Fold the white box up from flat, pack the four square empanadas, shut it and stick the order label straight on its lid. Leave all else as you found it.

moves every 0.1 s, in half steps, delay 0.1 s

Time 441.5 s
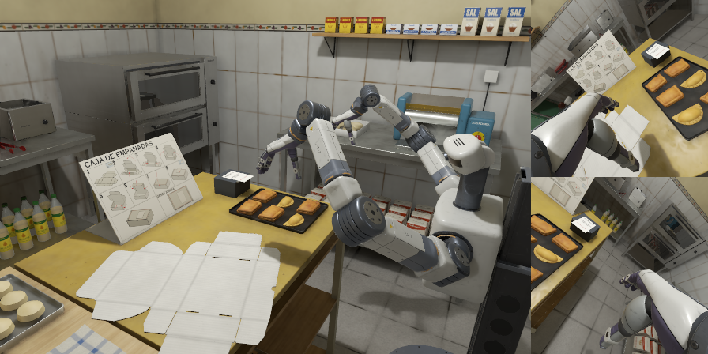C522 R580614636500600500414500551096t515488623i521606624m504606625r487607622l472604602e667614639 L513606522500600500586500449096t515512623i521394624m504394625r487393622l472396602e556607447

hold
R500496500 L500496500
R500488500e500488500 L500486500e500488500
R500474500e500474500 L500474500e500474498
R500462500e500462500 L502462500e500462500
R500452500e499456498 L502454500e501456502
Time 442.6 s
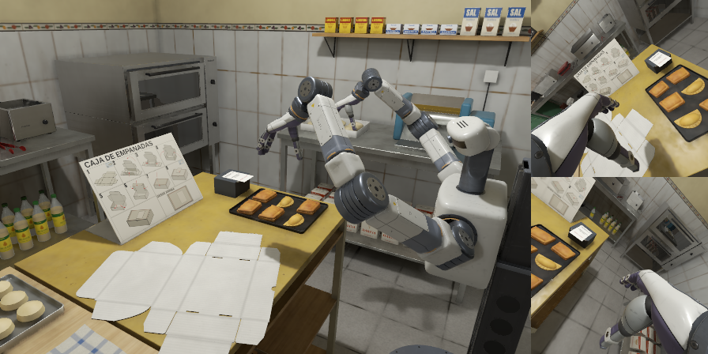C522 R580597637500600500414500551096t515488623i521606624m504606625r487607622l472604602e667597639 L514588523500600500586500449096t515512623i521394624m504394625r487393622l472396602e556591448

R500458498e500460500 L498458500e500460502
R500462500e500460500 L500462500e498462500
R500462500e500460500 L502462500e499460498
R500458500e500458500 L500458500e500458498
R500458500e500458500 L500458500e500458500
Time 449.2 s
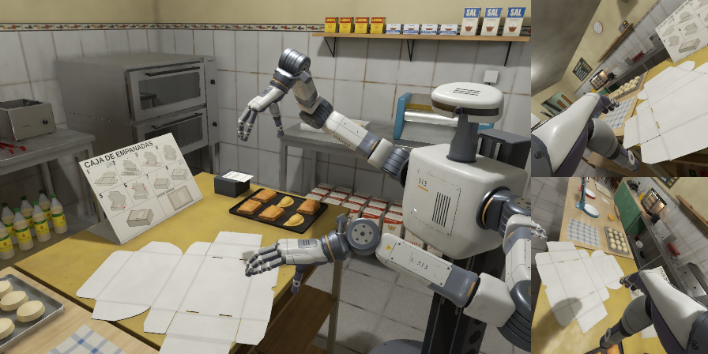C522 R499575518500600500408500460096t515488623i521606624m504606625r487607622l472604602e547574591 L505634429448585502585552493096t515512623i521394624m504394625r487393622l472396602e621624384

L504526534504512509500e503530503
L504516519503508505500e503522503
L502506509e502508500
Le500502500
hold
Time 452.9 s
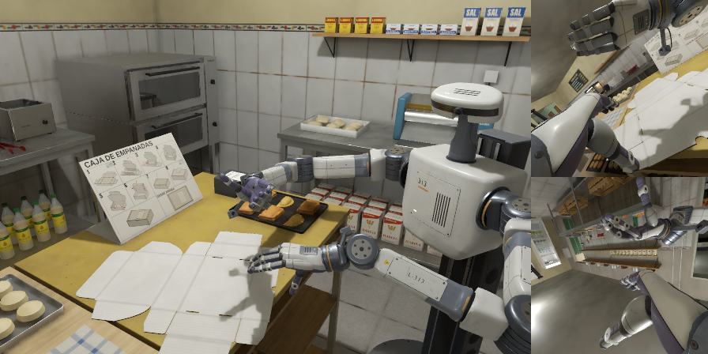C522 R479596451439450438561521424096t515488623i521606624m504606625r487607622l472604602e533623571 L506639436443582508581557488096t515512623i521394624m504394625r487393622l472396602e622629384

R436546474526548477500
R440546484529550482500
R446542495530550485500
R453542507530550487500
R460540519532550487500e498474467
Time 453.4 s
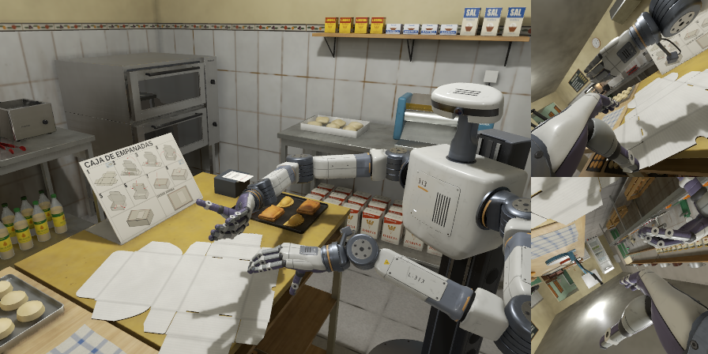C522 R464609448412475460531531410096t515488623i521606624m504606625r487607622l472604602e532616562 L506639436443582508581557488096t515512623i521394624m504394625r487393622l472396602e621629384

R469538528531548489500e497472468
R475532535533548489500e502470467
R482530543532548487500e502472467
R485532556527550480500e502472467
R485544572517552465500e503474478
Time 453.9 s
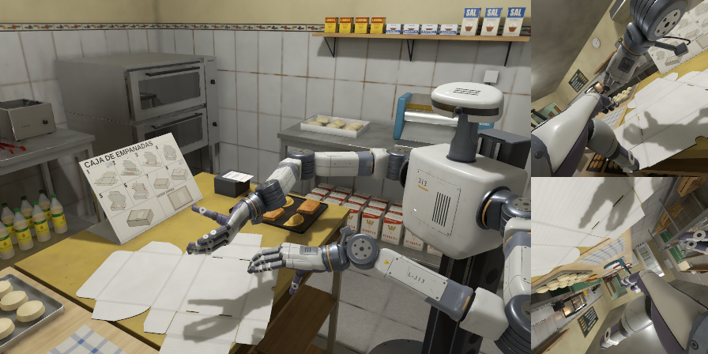C522 R456620459400493498497554416096t515488623i521606624m504606625r487607622l472604602e532610554 L506639436443582508581557488096t515512623i521394624m504394625r487393622l472396602e622628384

R488556575496550448500e501486486
R493560564478544439500e501494496
R499558547465536438500e498498500
R504550536463532442500e499504504
R510542525462528444500e499504506
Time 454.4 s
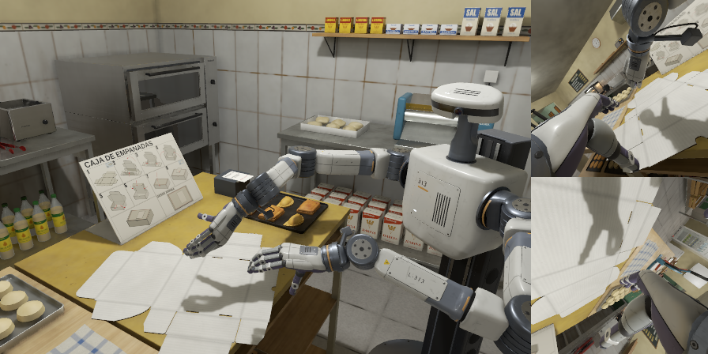C522 R455638477419548533490545411096t515488623i521606624m504606625r487607622l472604602e532609554 L506639436443582508581557488096t515512623i521394624m504394625r487393622l472396602e622629384

R515534516461526448500e500504510
R516526510462524452500e498504508
R519520509466522455500e498506508
R518512504467522457500e499508506
R518506502470520460500e499502506
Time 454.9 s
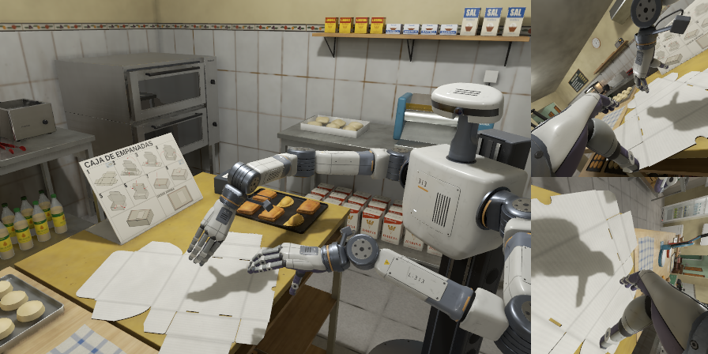C522 R461645480452584526485521403096t515488623i521606624m504606625r487607622l472604602e532610556 L506639436443582508581557488096t515512623i521394624m504394625r487393622l472396602e622629384

R516502500472516462500e501502506
R515496497475514467500e501504504
R513496497476514472500e497506503
R509492496479512475500e501504504
R509492498483510477500e500500502
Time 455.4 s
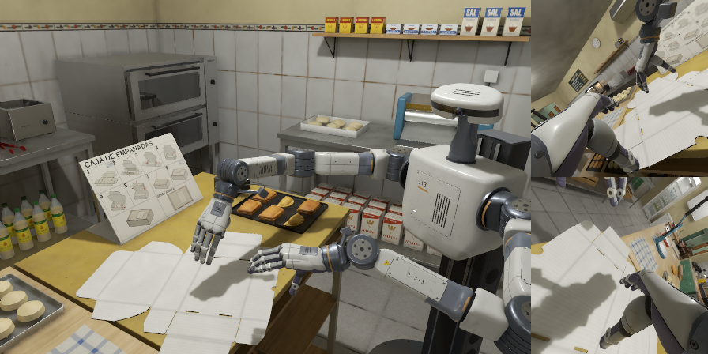C522 R466646478486599506474502403096t515488623i521606624m504606625r487607622l472604602e532611557 L506639436443582508581557488096t515512623i521394624m504394625r487393622l472396602e621629384

R509492498486508482500e499498504
R507492498489506487500
R504498501492504490500
R500496500494504492500
R500500500497502495500
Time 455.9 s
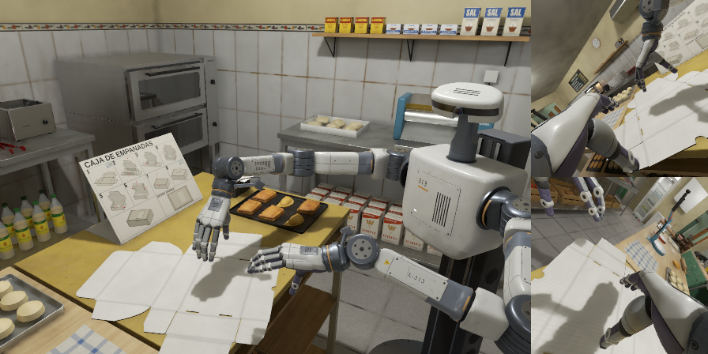C522 R468644478498600497469497405096t515488623i521606624m504606625r487607622l472604602e532611558 L506639436443582508581557488096t515512623i521394624m504394625r487393622l472396602e622629384

hold
hold
hold
R500516500t500510501i500490501m500489500r500489500l500492504 L500528500t500490501i500510501m500511500r500511500l500508504
R500534500t500512501i500488501m500488500r500488500l500491505 L500556500t500489501i500512501m500512500r500512500l500509505
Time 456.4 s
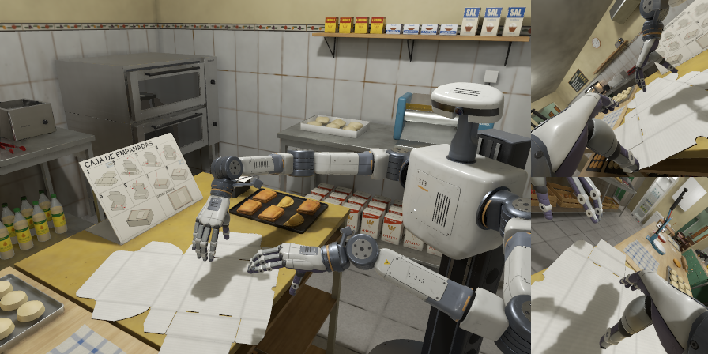C522 R468645478499600497469496405096t515490624i521603625m504604625r488605622l472603603e532612558 L506641436443582508581558488096t515510624i521397625m504396625r488395622l472397603e622630384

R500544500t500512501i500486501m500488500r500488500 L500572498t500487501i500514501m500512500r500512500
R500542498t500512500i500489500m500488500r500488500l501493503 L500568498t500488500i500511500m500512500r500512500l501507503
R502542500t500513500i500488500m500488500r500488500l501491503 L500568500t500488500i500512500m500512500r500512500l501509503
R501542502t500512500i500489500m500488500r500488500l501490502 L502568500t500488500i500511500m500512500r500512500l501510502
R500544500t500504500i500499500m500499500r500495500l500492501 L502568500t500496500i500501500m500501500r500505500
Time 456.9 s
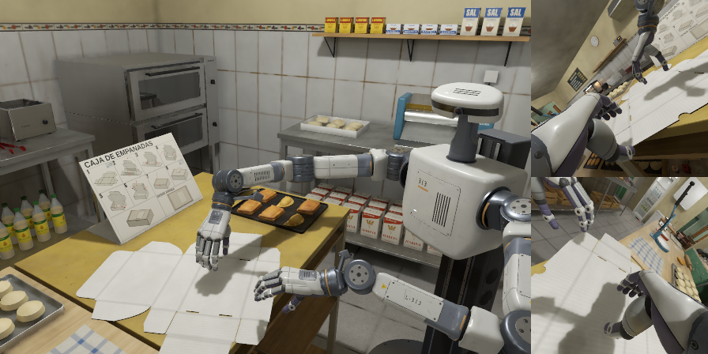C522 R468657478499600497469497405058t515510624i521583626m504584625r488584622l473588609e532618560 L506659436443582508581557488058t515490624i521417626m504416625r488416622l473412609e624641387

R500540498t501513499i500494500m500497500r500496500l500494500 L500564500t500486499i500505500m500503500r500504500l500506500
R500524498t500501500i500498500 L500542500t500499500i500502500
Rt500512499i500491499m500494499 Lt501488499i500509499m500506499
R502500500t499497500i500500499m500497500 Lt500503500i500501500m500503500
Ri500501500 Lt500503500i500499500
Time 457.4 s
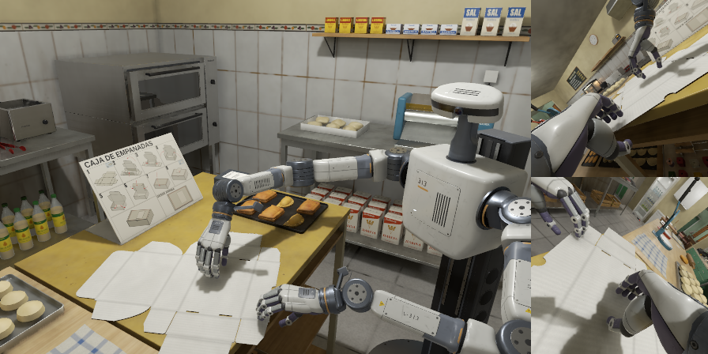C522 R469662477499600497469496405043t515520624i521576625m504579625r488580622l473582609e532621560 L506668436443582508581557488042t516480624i521424625m504421625r488420622l473418609e626647388

R500504500 L496500499
R498512500 L481500502e483490504
R500522500 L466500504
R500526502e500504502 L459500507
R498526501 L459502507
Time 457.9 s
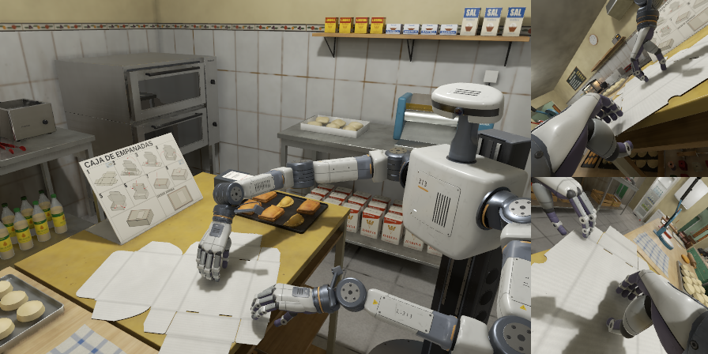C522 R469666477499600497469497405050t515515624i521579625m504579625r488580622l473582609e532622560 L501668437443582509581557488049t515486624i521421625m504421625r488420622l473418609e621645390

R498526501 L468498505
R500534500 L479492503499500498500
R498536501 L483476504498500493500
Rt501500501 L482458508499500487500
L478452515498500483500t500497500
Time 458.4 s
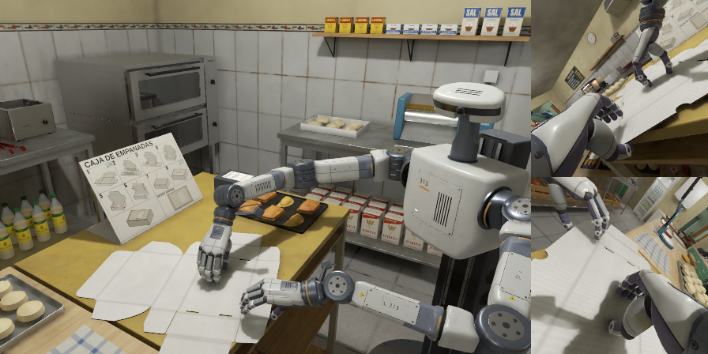C522 R469666477499600498469497405050t514514624i521579625m504579625r488580622l473582609e532622559 L495662438448585507584552488055t514491624i521421625m504421625r488420622l473418609e614639392

Rt502500502 L472452522498500481500t501494500
L462456530497500477500t502492500
L453462532496500474500t504491500
Rt503501501 L443474532496500472500t504490500
L436486528495500470500t505489500
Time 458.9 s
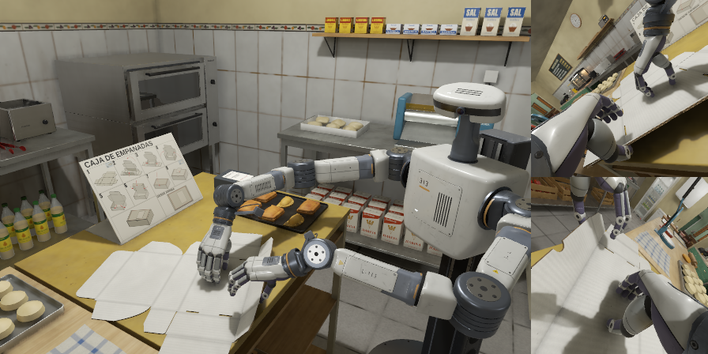C522 R469666477499600498469498405050t514514625i521579625m504579625r488580622l473582609e532622558 L487653444466594505593535486055t512491624i521421625m504421625r488420622l473418609e599623401

L433498521495500470500t505488500
Rt504500500 L432508519496500472500t506487500
L439520516498498475500t506486500
L443528513497498479500
L456528510497500485500t506488499
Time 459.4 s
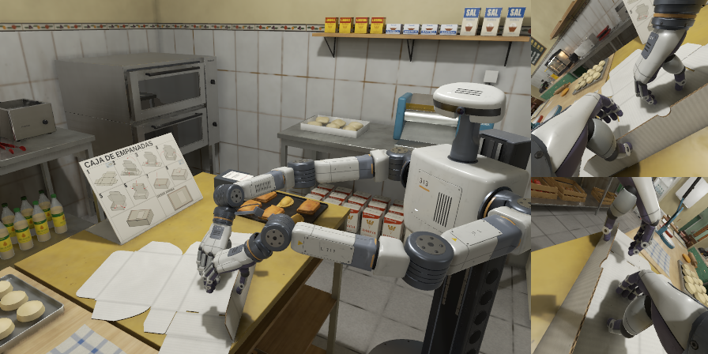C522 R469666477499600498469498405050t514515624i521579625m504579625r488580622l473582609e532622558 L474655447489599501598511486049t514486625i521421625m504421625r488420622l473418609e583616427

L471522510498500491500t506490499
L483516504499500496500
hold
Rt504499501 Lt504494499
hold
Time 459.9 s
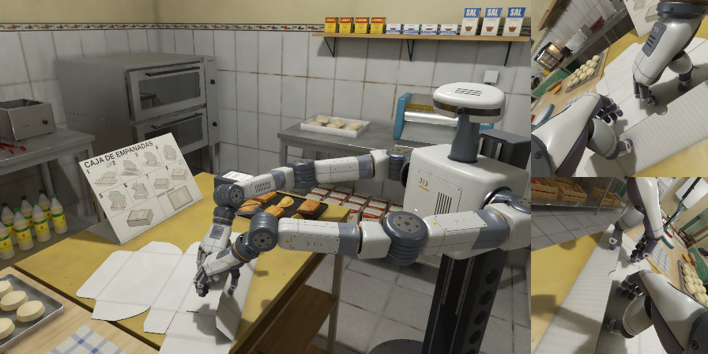C522 R469666477499600498469498405050t515515624i521579625m504579625r488580622l473582609e532622558 L471657448493600501599507485047t517483624i521421625m504421625r488420622l473418609e579614439

Rt504499501 Lt503495499
L496504501501500502500t499498500i500512500m500512500r500512500l500511500
L508498500502500507500t498500500
Rt504498501 L524494495502498509500t498499500i500505500m500505500r500506500l500506500e532508399
L532494493502498511500t500492499i500497499m500495499e540504401
L537494492503500513500e540500409
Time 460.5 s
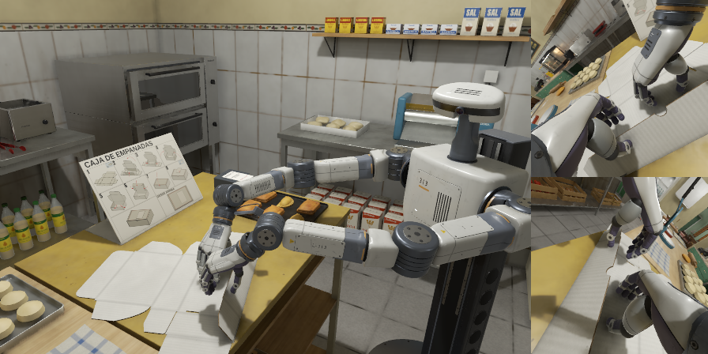C522 R468666477499600498469498405050t515515624i521579625m504579625r488580622l473582609e532622558 L475654448488599501598512486038t515483624i521430626m504430625r488430622l473428609e585615422

L539500493503500513500t500489499i500502499m500500499r500503500l500503500e544506418
R498534501 L541502491505502515500i500503500m500503500
R498516501 L541508493505506514500
R498490501 L538512495504512509500t501495499i500502500m500502500r500502500l500502500
R498462501t503497501 L537516499501518504500t501494499i500503500m500502500r500502500l500502500
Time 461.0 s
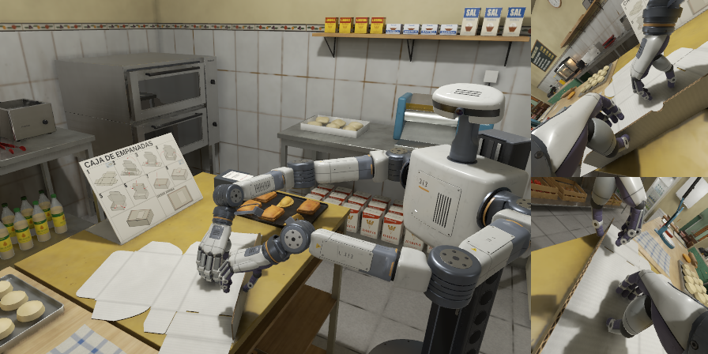C522 R468666477500600498469498405050t517514625i521579625m504579625r488580622l473582609e532622559 L487654446474597505595526482028t515472623i521430625m504429625r488432622l473430609e596618404

R500438502t499499500 L537514499501522502500t500494499i500504500m500503500r500502500l500502500
R503452503t497501500 L527506500501516502500t500494499i500504499m500503500r500501500l500501500
R502480500t497502499 Lt500494499i500505499m500504500
L500504500500502498500t499506502i500500501m500501501
R496502499 Lt500501501i500501501m500501500
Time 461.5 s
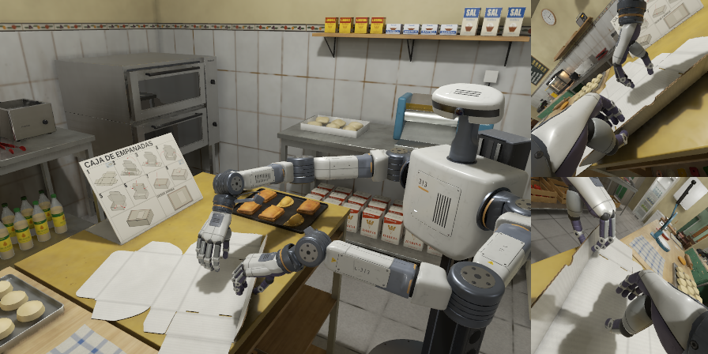C522 R469657478499600497469497405050t516514625i521579625m504579625r488580622l473582609e532618560 L492656446473596508592528472015t516465622i521436624m504433625r488434622l473432609e601621399

Lt499507502i500498501
Rt500503500i500496500m500496500r500496500l500497500 Lt500500501i500503500m500504500r500504500l500504500
Rt500505500i500495500m500495500r500495500l500496500 Lt500498501i500504500r500505500l500505500
Ri500495500m500495500r500495500l500496500 Lm500504500r500505500l500505500
Rt500504500i500496500m500496500r500496500l500496500 Lt500496500i500505500m500505500r500505500l500506500
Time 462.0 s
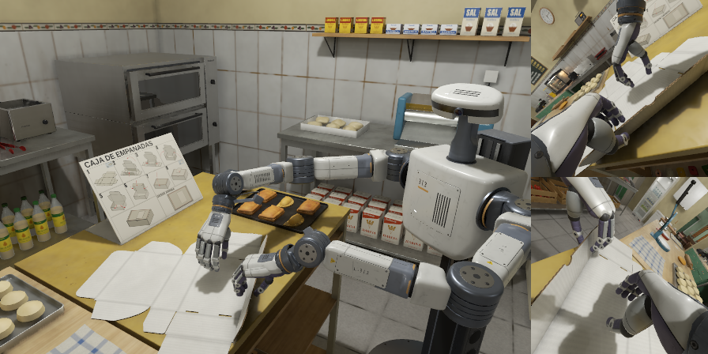C522 R468657478499600497469496405043t515518624i521575626m504575625r488576622l473579609e532618559 L492656446474596508592527472016t515468624i521438625m504436625r488437622l472435609e601621399

Rt500504500m500499500r500497500l500497500 L500502500t500496500i500505500m500505500r500505500l500506500
Rt500501500m500499500 Lt500496500i500505500m500505500r500505500l500506500
Rt500506499i500496499m500498499 Lt500496500i500505500m500505500r500506500l500506500
Rt499500500i500500499m500499500 Lt500499500i500505500m500505500r500506500l500506500
Ri500501500 Lt500501500i500505500m500505500r500505500
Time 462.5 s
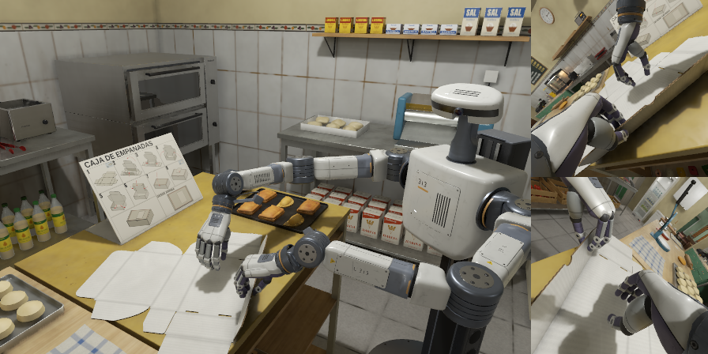C522 R468657478499600497469497405034t515523624i521571625m504572625r488573622l473575609e532618559 L492656446474596508592527472004t515463625i521445626m504443625r488445622l472444610e601621399

Li500503500m500505500
Rt500499500 Lt501491497i500504498m500501499r500504500l501502500
Lt502479492i499508496m500502497
R500500502 L500500500t503470487i499512494m500504497
R499494529491498504500 L498488501500500498500i499515493
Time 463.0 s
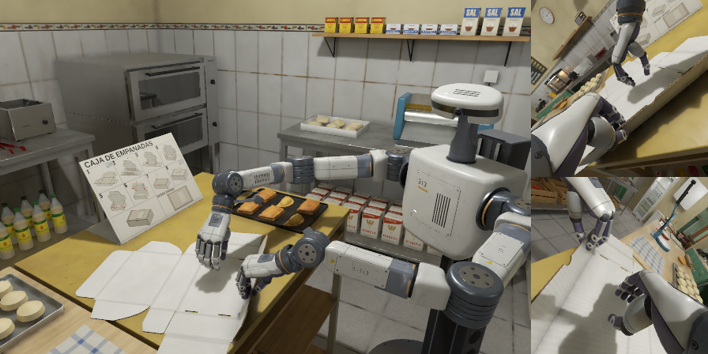C522 R468657478499600497469497405036t515521624i521573625m504572625r488573622l473575609e532618559 L492656446474596508592527472000t516461624i521447625m504448624r487451622l473449610e601621399

R498486561478496505500e508516588 L494472501499500494500t502475489r501504498
R496478596470496507500 L491458504498500491500t502476489
R496474610463494510500 L488450505496500489500m501504498
R497476616461492509500 L491450504497500487500
R495476614461492509500 L493452502499502487500
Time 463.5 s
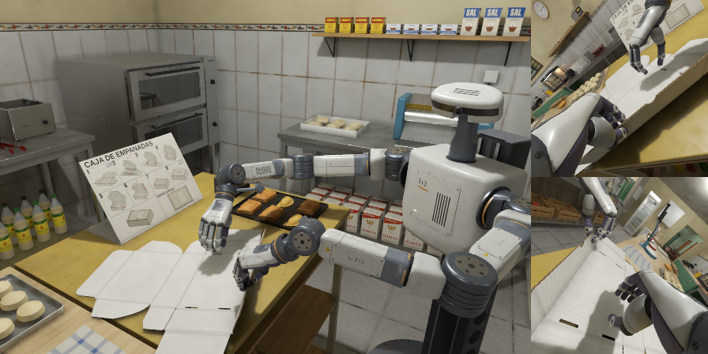C522 R467652497493596473474472408036t515521624i521573625m504572625r488573622l473575609e537626587 L490647447481598507594520472000t517460624i525447625m504449624r488451622l473449610e596614404

R495474614461492509500 L503462503498502489500
R495476614461492509500e541528571 L513472505499502494500
R496476612461494509500 L527484508499504496500i495516493r501504498e513488487
R494478610461494509500 L537492509500506498500e520490476
R496506587470494507500 L541496510500506500500
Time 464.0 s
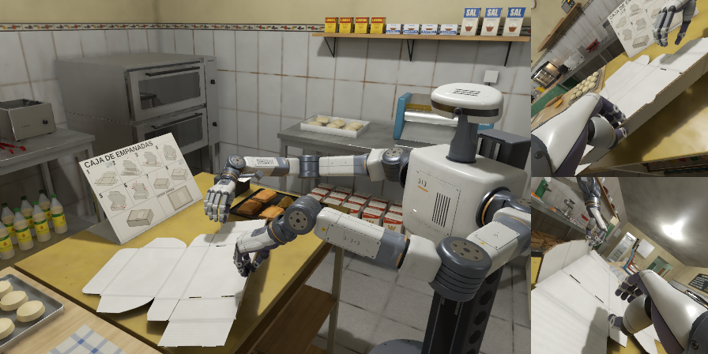C522 R466644526487580441483439422036t515521624i521573625m504572625r488573622l473575609e548634605 L494640448488599506594514470000t518461624i527448625m505449624r488451622l473449610e597609403

R496538559481496504500 L541500510500506500500t498474488i492516492
R498542526489496502500 L527502506
L510502500r501506497
R500504500 Lt502475489i500514494
hold
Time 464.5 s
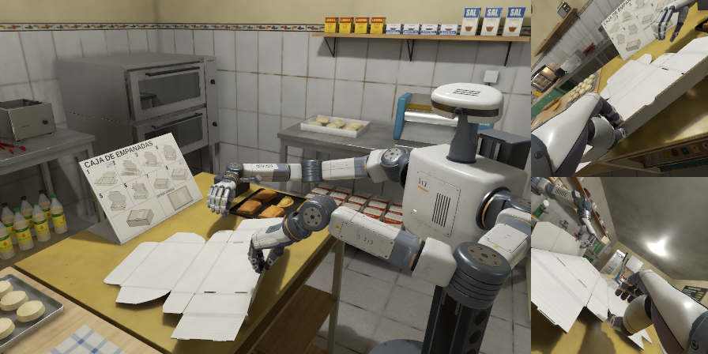C522 R465649536487570430488429431036t515521624i521573625m504572625r488573622l473575609e549639606 L501639450488599506593514467000t514460624i518448625m505448624r488451622l473449610e600609399

hold
Li497516493
L500502500
R500502500e500494500 Le500496498
Re500488498 Li503514494e502490499
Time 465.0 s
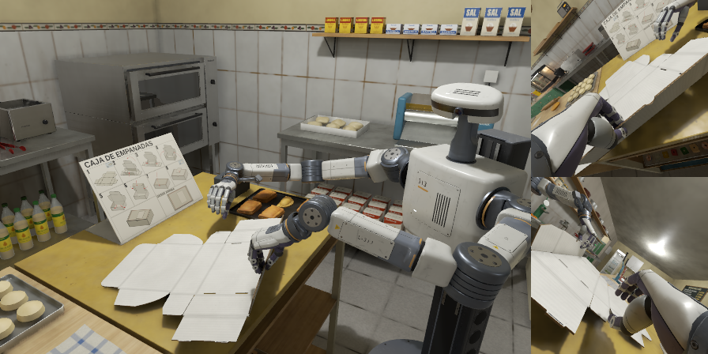C522 R465649536487571430488429431036t515521624i521573625m504572625r488573622l473575609e550638606 L501640450488599506593514467000t515460624i516447625m505448624r488452621l473449610e600609399

Re501482496 Le503486497
Re501480494 Le503484497
Re501480494 Li500516493r500503498e502482499
Re501480494 Le502482499
R500500500e501482494 Le502486499
